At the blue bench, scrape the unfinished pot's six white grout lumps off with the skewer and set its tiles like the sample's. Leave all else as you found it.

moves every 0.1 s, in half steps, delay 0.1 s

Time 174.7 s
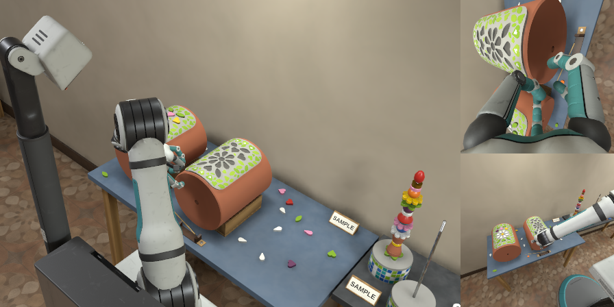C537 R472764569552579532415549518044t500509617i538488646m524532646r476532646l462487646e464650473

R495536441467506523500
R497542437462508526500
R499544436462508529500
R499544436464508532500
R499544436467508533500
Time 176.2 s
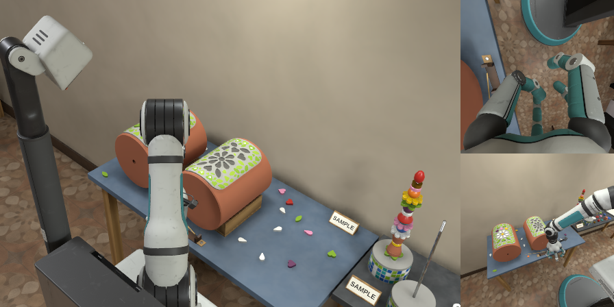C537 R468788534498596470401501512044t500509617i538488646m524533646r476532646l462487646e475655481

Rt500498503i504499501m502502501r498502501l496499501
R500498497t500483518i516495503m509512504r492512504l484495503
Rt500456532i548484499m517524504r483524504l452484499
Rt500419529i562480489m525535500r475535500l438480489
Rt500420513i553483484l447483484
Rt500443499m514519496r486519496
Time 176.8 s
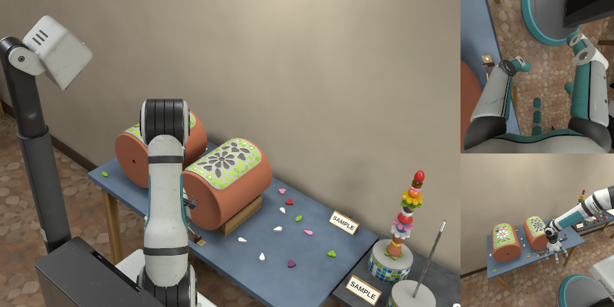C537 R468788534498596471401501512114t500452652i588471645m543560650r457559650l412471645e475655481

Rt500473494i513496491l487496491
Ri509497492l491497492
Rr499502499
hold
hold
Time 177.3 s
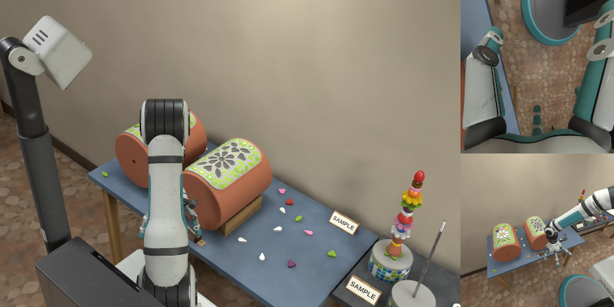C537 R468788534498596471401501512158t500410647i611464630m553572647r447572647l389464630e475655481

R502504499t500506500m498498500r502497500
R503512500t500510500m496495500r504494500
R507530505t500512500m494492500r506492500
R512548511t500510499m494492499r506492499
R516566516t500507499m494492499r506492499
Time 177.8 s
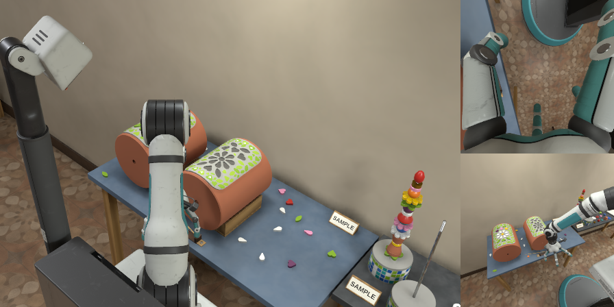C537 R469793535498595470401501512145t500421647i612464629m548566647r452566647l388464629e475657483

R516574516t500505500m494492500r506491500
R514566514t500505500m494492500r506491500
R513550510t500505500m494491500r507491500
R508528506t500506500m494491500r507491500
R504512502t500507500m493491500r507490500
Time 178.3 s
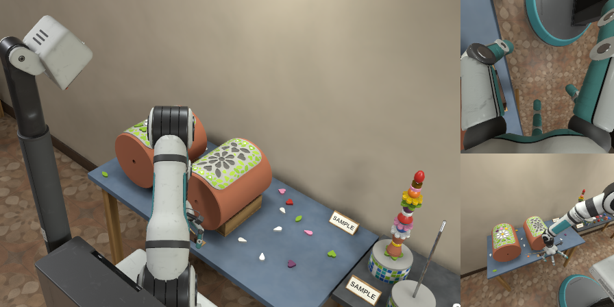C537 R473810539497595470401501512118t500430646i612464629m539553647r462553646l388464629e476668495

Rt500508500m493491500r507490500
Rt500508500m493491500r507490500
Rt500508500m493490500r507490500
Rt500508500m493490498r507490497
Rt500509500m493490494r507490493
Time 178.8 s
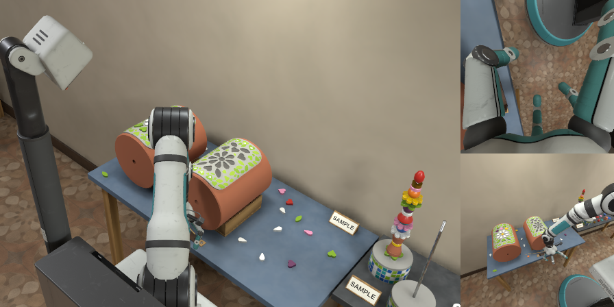C537 R473811539498596470401501512088t500442646i612464629m529540647r472539646l388464629e477669496

Rt500510500m493490490r507491490
Rt500510500m494491489r506492489
Rt500511496m494492491r506492492
Rt500511492m494492495r506492496
Rt500511489m493491498r506491499
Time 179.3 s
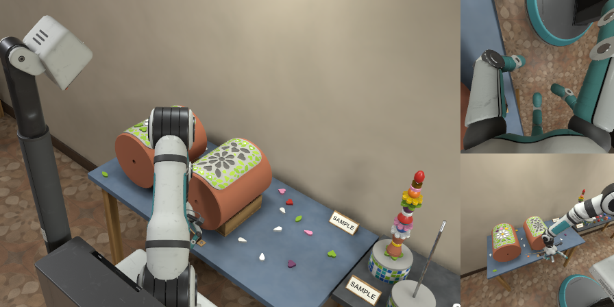C537 R473810539498596470401501512055t500457645i612464629m519526634r482525633l388464629e477669496

Rt500511489m494492499r506491499
Rt500510493r503495499
R499498498t500509497m497495500r504495500
Rt500507500m497496500
Rt500506500
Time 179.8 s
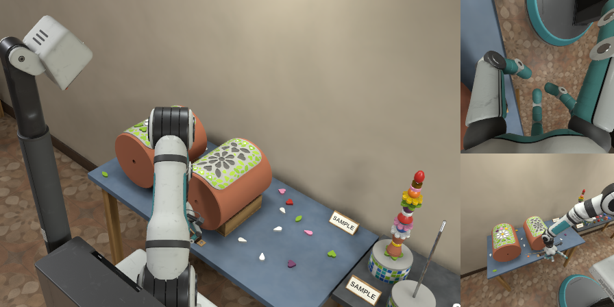C537 R473810539498596471401501512029t500473633i612464629m512516633r488516633l388464629e477669496

Rt500505500
Rt500506500
Rt500505500
R502504499t500502499i500500501m499498499r501498499l500500501
R503514500t500502500m500499500r500500499
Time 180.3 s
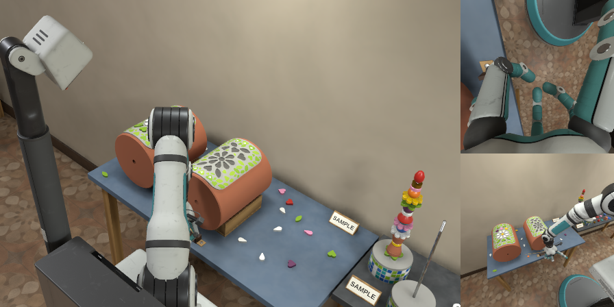C537 R473811539498596471401501512019t500482633i613464629m510514633r490514633l388464629e477669496

R503518500m499500500
R502518499m500501500
R502514499
R500508497
R500504497i500500499l500500499
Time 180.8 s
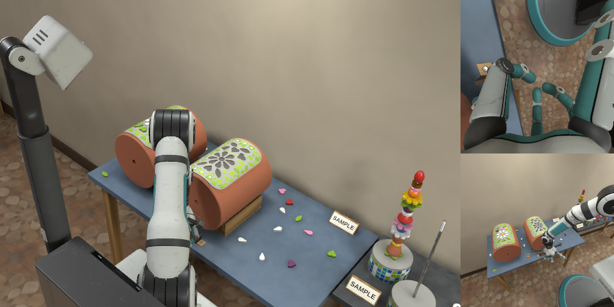C537 R473815540498595470401501512018t500483633i612464630m510514632r490514632l388464630e477672498

R500502497
R500500497
R498498494
R495496491i500500501l500500501
R492496491
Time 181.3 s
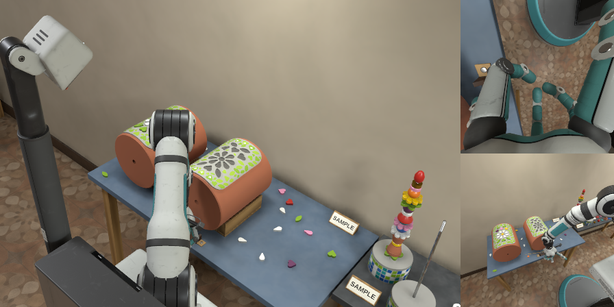C537 R473816539498596471401501512018t500483633i612464629m510514632r490514632l388464629e477673498

R491496489i500500501l500500501
R490496488
R490496485
R490496485l501500501
R492498484l499500499
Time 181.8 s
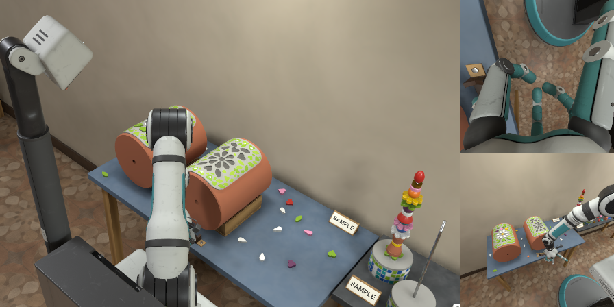C537 R470815536498596471401501512018t500483633i612464630m510514632r490514632l388464630e475671497

R493498485l499500499
R493498485
R492498484
R491498486l498499498
R494498490
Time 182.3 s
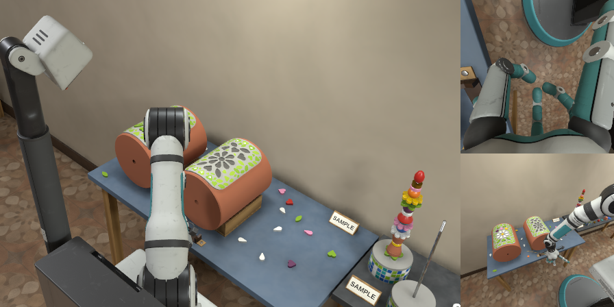C537 R468815533498596471401501512018t500483633i612464630m510514632r490514632l388464630e474670496

R495498491
R495498494l500500499
R496498495
hold
R502496496
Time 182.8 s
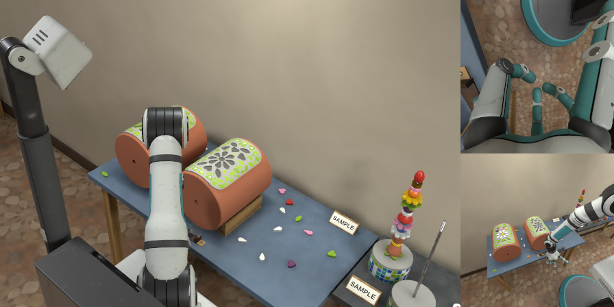C537 R467815531498596471401501512018t500483633i612464630m510514632r490514632l390464631e473669496

R505492496l497499498
R505484496l496499496
R505478496
R502476493l498499498
R497476490
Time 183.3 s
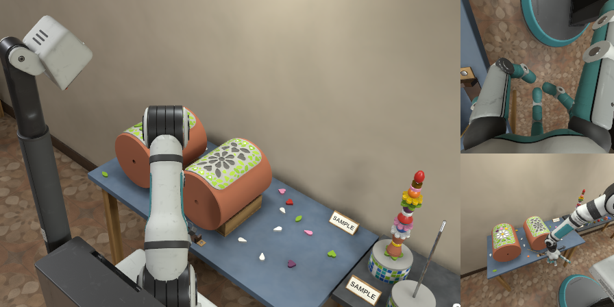C537 R468812531498596471401501512018t500483633i612464630m510514632r490514632l388464629e474667494

R495482491
R498492494
hold
R500498497
hold
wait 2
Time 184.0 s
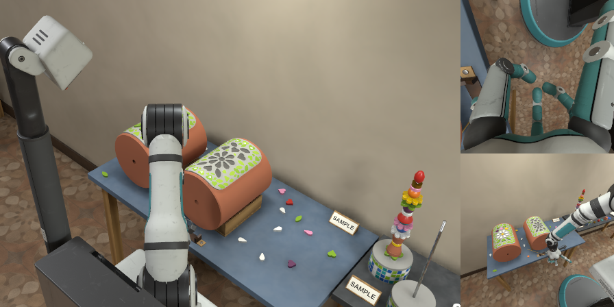C537 R467809530498596471401501512018t500483633i612464630m510514632r490514632l387463629e474665492

R500494497t500501499
R499488496502504499500t500504497m498497498r502498498l502501502
R499482498503514495500t500502500m500499500r501499500l500501500
R500482503504526486500t500502499m499498499r501498499l501500501
R503492510506544479500t500505497i498500502m497495497r503495497l503501503
R506502516509558474500t500500501i501499499m500500501r500500501l499500499
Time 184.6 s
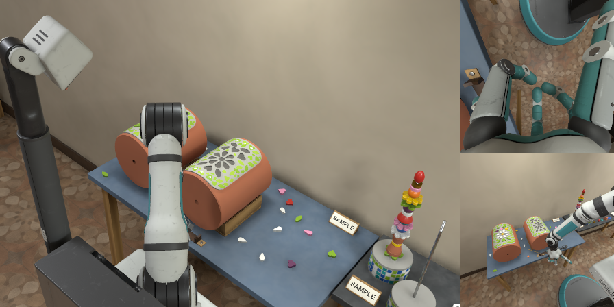C537 R467807530499596472403506522014t500485632i612464630m509513632r491513632l388464630e473662489

R508508519512564471500t500503499i499500501m498498499r502498499l501500501
R508508522515566472500t500497502i502500498m501502502r499502502l498499498
R508508522518568475500t500498501i501500499
R508508522519568476500
R508506522520568478500i502499497l499500499
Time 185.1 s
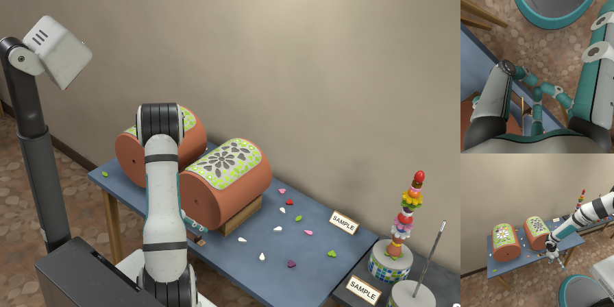C537 R469809536510598481435520573012t500486632i611464631m508511632r492511632l388463630e471663490

R508506522522568479500
R507508520523568484500i503499497
R507508520524568485500i502499498
R508506522525568487500
R508506522527568488500i503499497
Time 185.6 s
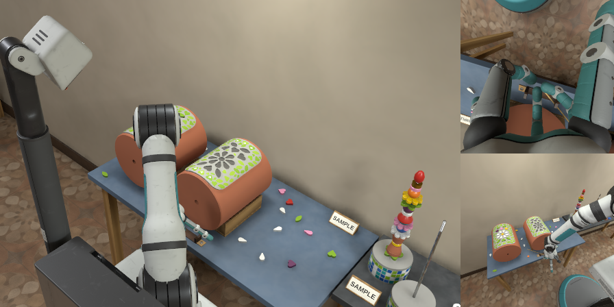C537 R472811543519598492494510599013t500485632i610464632m508512632r491512632l387463629e469665492

R507508520528568490500
R505508522528568493500
R505508522530568496500i503499497
R505506522531568497500
R504506520530568498500
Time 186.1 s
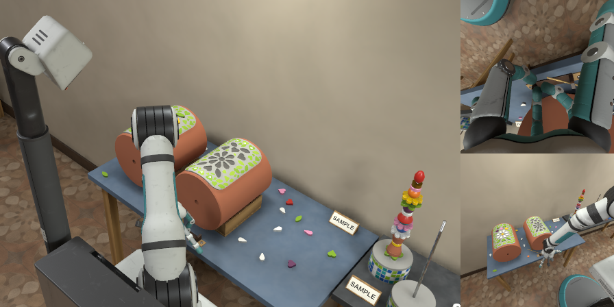C537 R474814550525597503554484583013t500485632i611464631m508512632r491512632l387463629e467667493

R505506522530568501500
R507508520531564503500
R507508518529560504500
R503506513522548505500
R501504510517536504500
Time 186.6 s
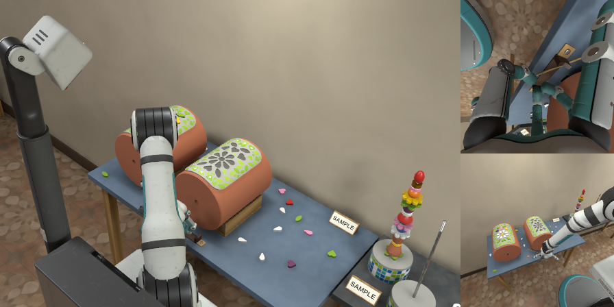C537 R475816556528595513590469531013t500485632i611464630m508512632r491512632l387463629e467670495

R501502504513522503500
R503498500506510501500
R502498499
hold
hold
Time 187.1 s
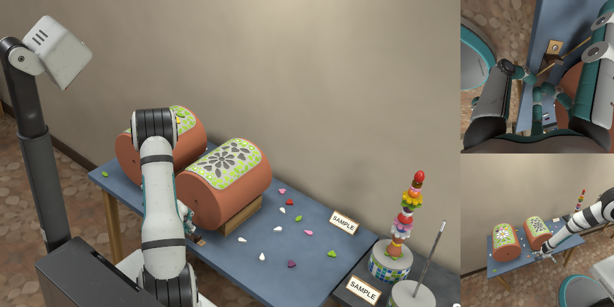C537 R475817558529594515594469511013t500485632i611464630m508512632r491512632l387463629e467671496

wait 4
R500500497
R502504499
R503510497
R504512499501502502500
R504512499
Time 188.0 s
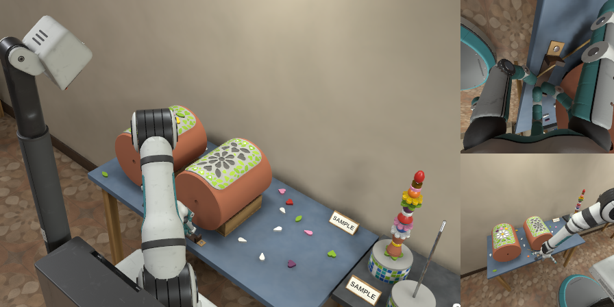C537 R476818558529594515594469511013t500485632i611464630m508512632r491512632l387463629e467672497

R504512499
R503512500
R503508500
R503504500
R502502499
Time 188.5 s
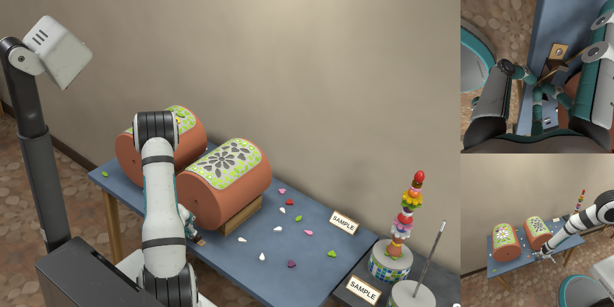C537 R477822559529595515595470510013t500485632i611464630m508512632r491512632l387463629e467674499

hold
R500500497
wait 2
Rt500501501i501500499m499499501r501499501
Rt500504501m497496501r502497501
Rm497496500r503496500
Rt500505500m497495499r503496499
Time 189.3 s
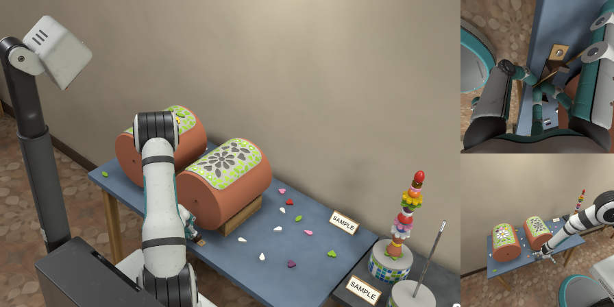C537 R477823559529595515595470510011t500487632i611464631m508511633r492511633l387463629e467675499

Rt500505500m496495500r503496500
Rt500505500m496495501r501500500
Rt500501500m498499499r501499499
Rt500501498i501499499m498498496r503498497l502501502
Rt500502496i499500501m498497494r504497496l505502505
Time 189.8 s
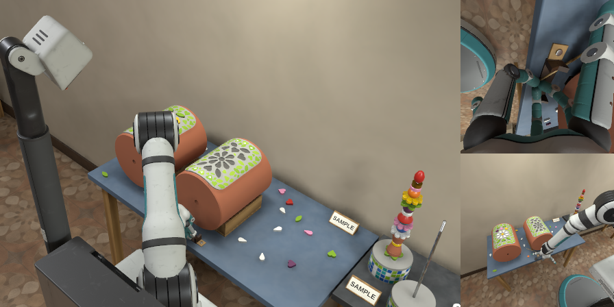C537 R477822559529595516595470510002t500493633i610464632m506507635r492508634l387463629e467675499

R500498497i496501503m497497496l506502505
Rt500503499i495502504m496496497r504497498l506502505
Ri495502504m496496497r503497498l505501504
Ri494502504l506502505
Ri494502504l506502504
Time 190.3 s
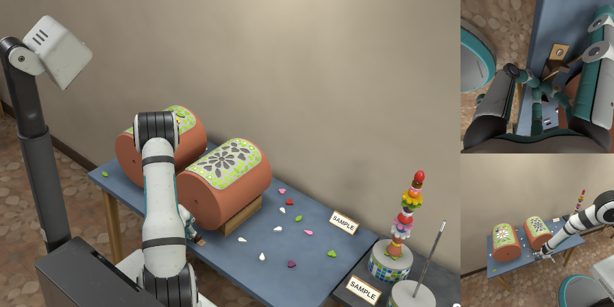C537 R477823559529595515595470510002t500493632i606466635m506507634r494508633l394466635e467675499

Ri495502504l504501503
Ri494502504l501500500
Rl502501501
Ri498500501l502501501
Ri498500501l504501502
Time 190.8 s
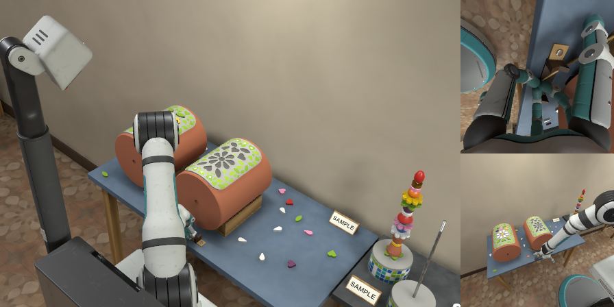C537 R477823559529595516595470510002t500493632i598468641m506508634r494508633l400468640e467675499

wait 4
R502496496
R503492495500500497500
R504490492
R504488492499498496500
R505486491499496496500
